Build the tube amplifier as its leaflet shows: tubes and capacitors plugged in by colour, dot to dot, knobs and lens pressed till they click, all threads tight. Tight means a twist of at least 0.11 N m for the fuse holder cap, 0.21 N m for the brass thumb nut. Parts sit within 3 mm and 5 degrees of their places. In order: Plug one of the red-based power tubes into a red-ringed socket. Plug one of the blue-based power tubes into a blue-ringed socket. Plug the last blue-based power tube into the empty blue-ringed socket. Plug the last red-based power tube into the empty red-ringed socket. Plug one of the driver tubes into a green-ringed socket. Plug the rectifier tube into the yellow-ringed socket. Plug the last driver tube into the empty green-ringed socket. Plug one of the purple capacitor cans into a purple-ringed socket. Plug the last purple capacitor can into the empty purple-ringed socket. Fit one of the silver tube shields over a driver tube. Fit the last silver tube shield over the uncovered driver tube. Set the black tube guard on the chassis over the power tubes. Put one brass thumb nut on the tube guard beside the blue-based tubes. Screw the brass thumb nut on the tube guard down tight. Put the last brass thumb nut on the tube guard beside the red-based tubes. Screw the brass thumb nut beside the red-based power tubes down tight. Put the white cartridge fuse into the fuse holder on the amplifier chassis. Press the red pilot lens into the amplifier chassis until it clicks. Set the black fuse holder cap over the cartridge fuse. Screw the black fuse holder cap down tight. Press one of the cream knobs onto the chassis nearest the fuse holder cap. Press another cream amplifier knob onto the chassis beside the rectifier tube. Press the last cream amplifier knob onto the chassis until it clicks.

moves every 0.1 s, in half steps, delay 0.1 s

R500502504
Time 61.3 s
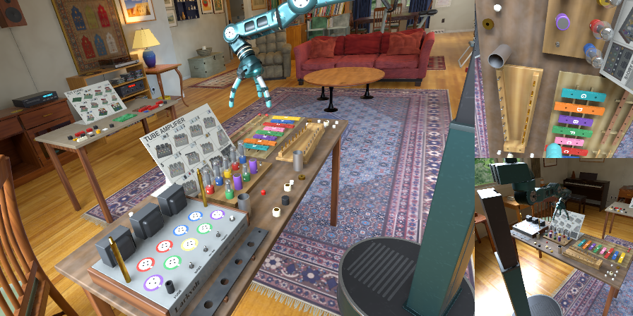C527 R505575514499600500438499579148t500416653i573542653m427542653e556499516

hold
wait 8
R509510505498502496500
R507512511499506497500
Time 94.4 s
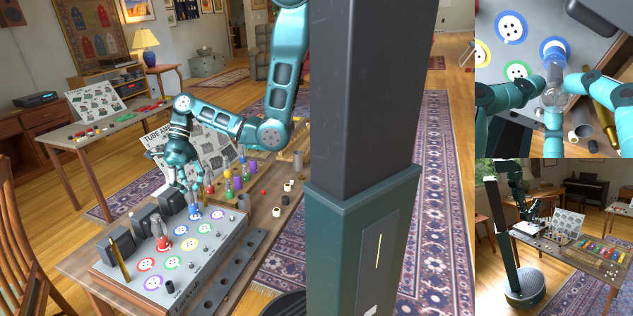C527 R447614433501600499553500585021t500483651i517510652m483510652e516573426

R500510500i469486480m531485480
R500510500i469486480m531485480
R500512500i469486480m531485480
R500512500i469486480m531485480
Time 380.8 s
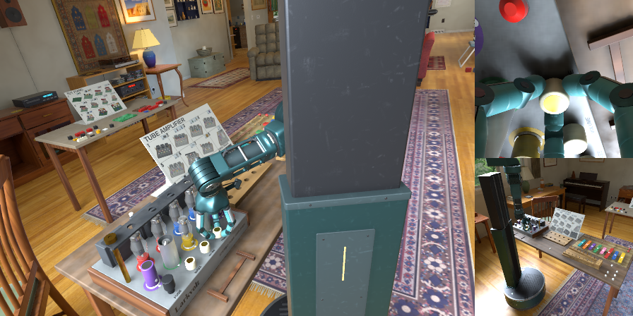C527 R468638408499600500515500401020t500483651i515509651m483510651e529563416

hold
hold
hold
R500500500t500519490i476486484m525486484
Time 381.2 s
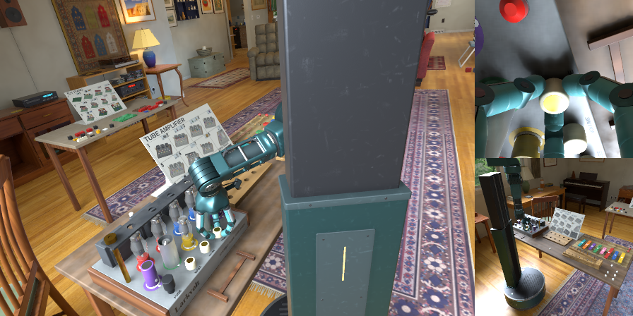C527 R468638408499600500515501401020t500483651i515509651m483510651e529563416

R500498500t500509496i488493494m512493494
Rt500499500i500500501m500500501
R500494500i501500500m499500500
R500482500t500499500i501501500m499501500
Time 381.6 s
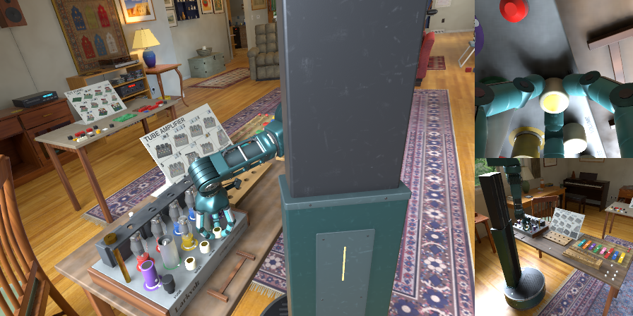C527 R468638408500600500515501401022t500482651i516509652m482510652e529563416

R503466499498498499500t500499499i501501499m499501499
R508446495498486499500t500497499i502501499m498501499
R514436492500470500500t500490500i510506500m492505500
R521448489500450500500t500488501i511506501m491505501
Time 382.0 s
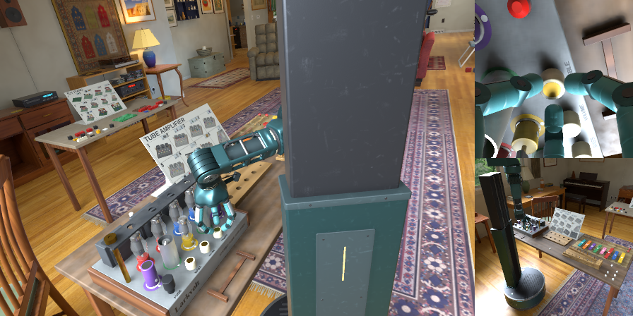C527 R469631407500600500519500402026t500479651i517510652m480512651e532563418

R524468487500434500500
R524482487500426500500t500495501
R523490486500424500500i502501500
R523496486500424500500
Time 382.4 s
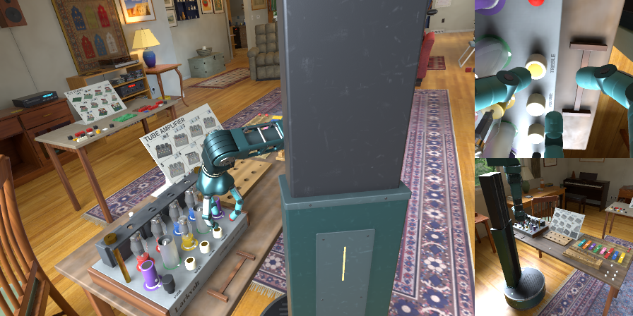C527 R473622404500600500560500420048t500468652i527516653m472516652e542564422

R522498487500428500500
R521498489500436500500
R521500489499446502500
R518506490497460501500
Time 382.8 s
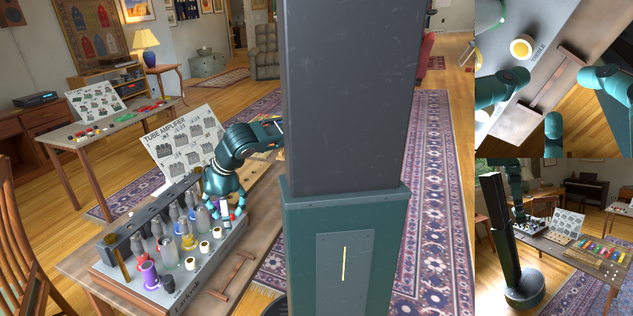C527 R478622402500600501592500462049t500467652i528516652m471517652e551563428

R514512492498472499500
R507508497500486500500
hold
hold
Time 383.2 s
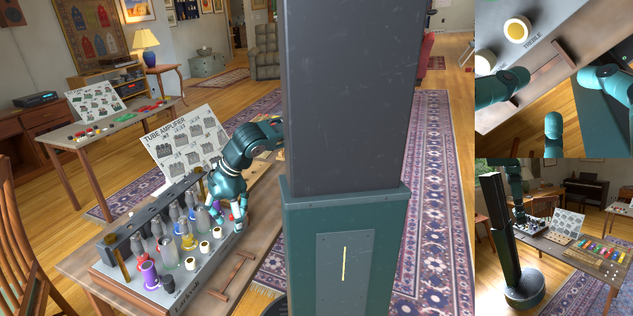C527 R481623400500600500599500483049t500467652i528516652m471517652e555562430

hold
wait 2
R501498498
hold
hold
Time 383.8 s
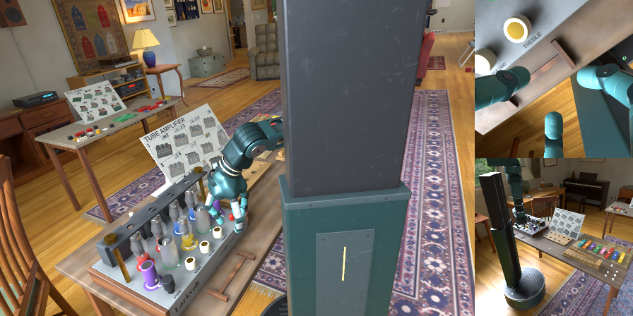C527 R481623400500600500599500483049t500467652i528516652m471517652e555562430

hold
hold
hold
hold
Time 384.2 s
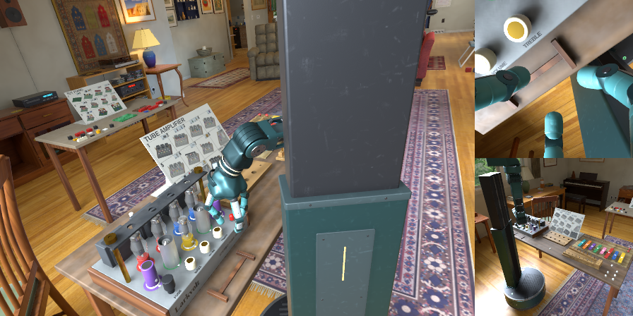C527 R481623400500600500599500483049t500467652i528516652m471517652e555562430

hold
hold
hold
hold
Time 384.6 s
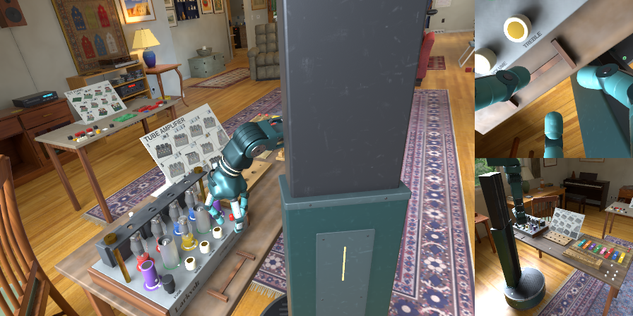C527 R481623400500600500599500483049t500467652i528516652m471517652e555562430

done
